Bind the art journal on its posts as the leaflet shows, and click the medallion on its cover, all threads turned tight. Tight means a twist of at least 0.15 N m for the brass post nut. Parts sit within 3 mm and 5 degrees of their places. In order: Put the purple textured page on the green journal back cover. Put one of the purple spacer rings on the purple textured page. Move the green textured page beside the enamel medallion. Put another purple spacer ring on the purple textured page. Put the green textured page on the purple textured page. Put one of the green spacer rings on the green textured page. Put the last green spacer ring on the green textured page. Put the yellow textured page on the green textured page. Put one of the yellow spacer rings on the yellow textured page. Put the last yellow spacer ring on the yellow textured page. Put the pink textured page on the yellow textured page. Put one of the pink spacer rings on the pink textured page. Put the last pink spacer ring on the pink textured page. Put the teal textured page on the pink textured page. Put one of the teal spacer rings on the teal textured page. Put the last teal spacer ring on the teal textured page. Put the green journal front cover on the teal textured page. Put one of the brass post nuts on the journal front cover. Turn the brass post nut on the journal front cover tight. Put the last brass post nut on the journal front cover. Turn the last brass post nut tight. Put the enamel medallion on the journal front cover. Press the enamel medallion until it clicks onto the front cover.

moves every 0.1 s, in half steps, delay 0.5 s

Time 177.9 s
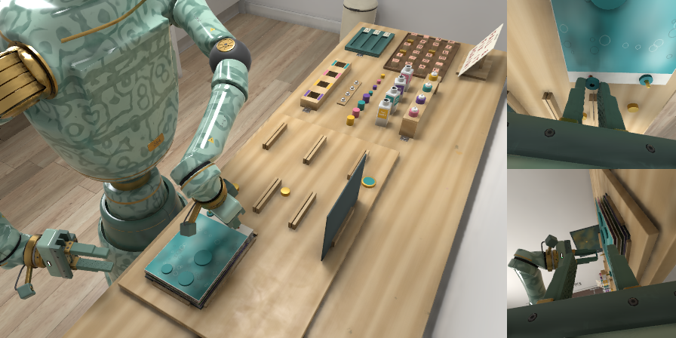C543 R425680373599510489490600502040e325649429 L488683399525594524431500572017e489613455

L515508517
L505508505
L500508500
L498508500
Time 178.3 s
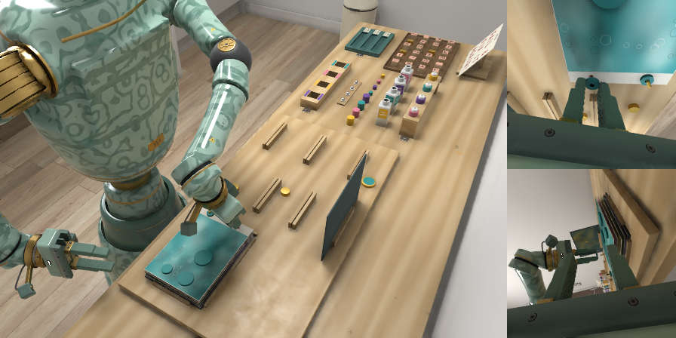C543 R425680373599510489491600502040e325649429 L489684400525594524431500572017e491613456

L500508500
L500510500
hold
hold
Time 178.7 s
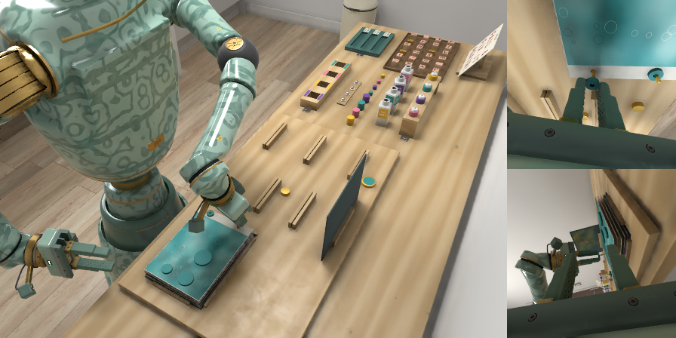C543 R425680373599510489490600502040e325649429 L491686402524594524431500572017e493614457

hold
L500506502
L500512502
L500512500
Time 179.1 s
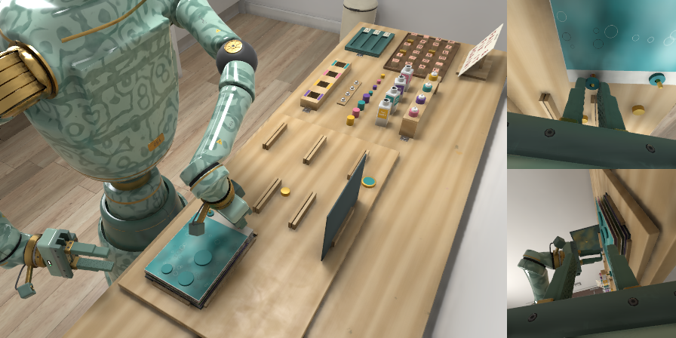C543 R425680373599510489490600502040e325649429 L491688402524594524431500572017e492615457

L500508500
hold
L500500500500500500511
hold
hold
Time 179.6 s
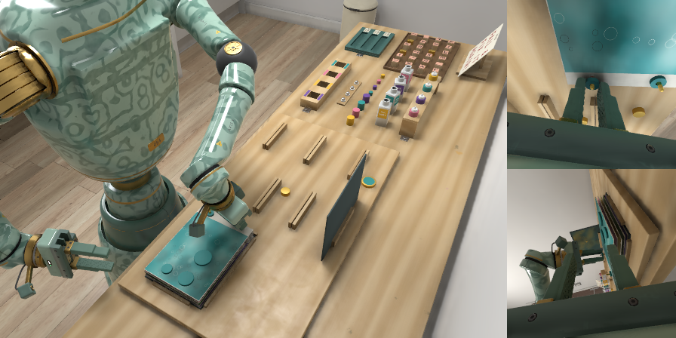C543 R426680373599510489490600502040e325649429 L491689402524594524431500572017e492616457

hold
hold
hold
L515464505493498505500
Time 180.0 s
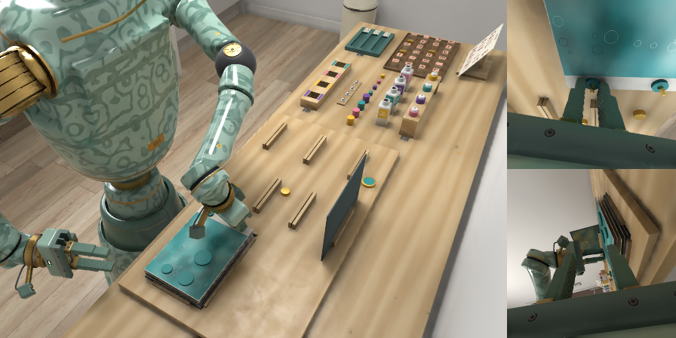C543 R425680373599510489490600502040e325649429 L491690402525594524431500572028e491617457

L535428510488496510505
L555420513483492515500
L564430517481490517500
L572436518481492519500
L574440518481492519505
L576442519481490517500
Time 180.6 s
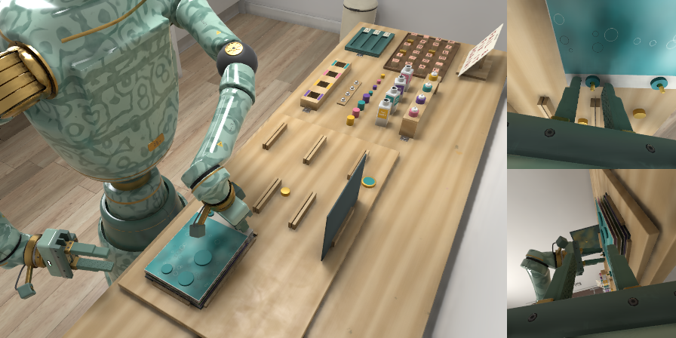C543 R425680373599510489491600502040e325649429 L492687403523595522431500572028e495615458

L574442518481490517500
L578448519481492519500
L582456520481492519500
L588470521479490517500
